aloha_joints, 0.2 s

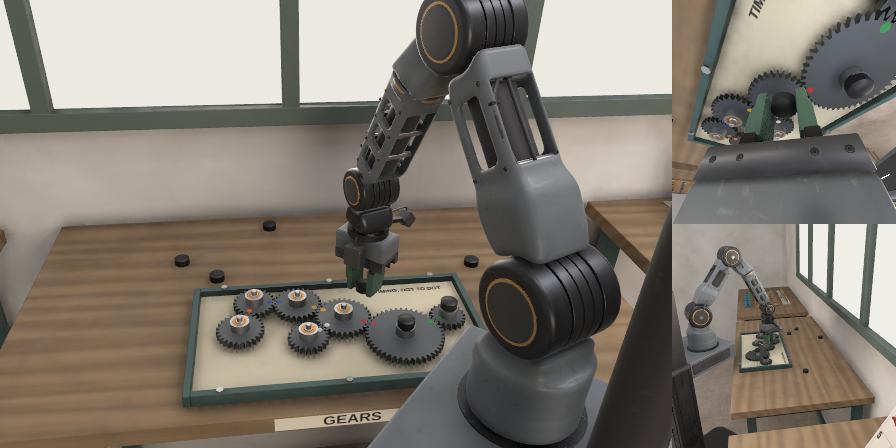R joints 25 29 124 2 27 63, 395 -153 87, 1 1 -100, -100 -1 -1, 29. Torso joints 579. Base. Camera -56 577 710, 50 -70 -51, -81 -59 2
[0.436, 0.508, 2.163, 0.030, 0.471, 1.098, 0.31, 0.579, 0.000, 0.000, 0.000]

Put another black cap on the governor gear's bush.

[0.341, 0.522, 2.151, 0.054, 0.475, 1.157, 0.01, 0.579, 0.000, 0.000, 0.000]
